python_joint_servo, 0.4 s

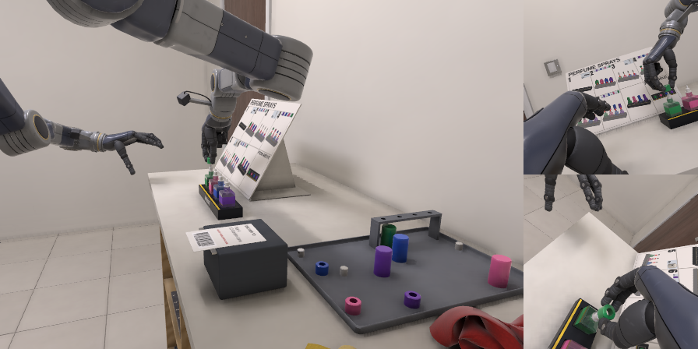R joints 27 71 -89 70 73 -48 -2, 598 -46 950, -1 0 -100, 71 71 -1, 14, tips 15 33 124, 24 62 125, 6 62 125, -11 43 56, -22 42 51. L joints 16 43 25 35 65 -91 -84, 604 199 929, 16 -73 -66, -57 48 -66, 96, tips 15 12 123, 21 -106 124, 4 -106 125, -13 -107 122, -28 -104 102. Torso joints 655. Base. Camera -263 -584 1149, 89 39 -24, 41 -91 1
right.servo_j([0.475, 1.247, -1.547, 1.227, 1.282, -0.843, -0.034])
right.gripper.move(0.014)
right.move_thumb(0.015, 0.033, 0.124)
right.move_index(0.024, 0.062, 0.125)
right.move_middle(0.006, 0.062, 0.125)
right.move_ring(-0.011, 0.043, 0.056)
right.move_little(-0.022, 0.042, 0.051)
left.servo_j([0.282, 0.747, 0.440, 0.615, 1.132, -1.583, -1.470])
left.gripper.move(0.096)
left.move_thumb(0.015, 0.012, 0.123)
left.move_index(0.021, -0.106, 0.124)
left.move_middle(0.004, -0.106, 0.125)
left.move_ring(-0.013, -0.107, 0.122)
left.move_little(-0.028, -0.104, 0.102)
torso.move(0.655)
base.move(0.000, 0.000, 0.000)

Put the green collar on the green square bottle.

right.servo_j([0.486, 1.214, -1.543, 1.216, 1.290, -0.814, -0.067])
right.gripper.move(0.000)
right.move_thumb(0.016, 0.048, 0.119)
right.move_index(0.023, 0.055, 0.123)
right.move_middle(0.006, 0.054, 0.122)
right.move_ring(-0.011, 0.043, 0.055)
right.move_little(-0.021, 0.042, 0.051)
left.servo_j([0.283, 0.747, 0.440, 0.614, 1.132, -1.582, -1.470])
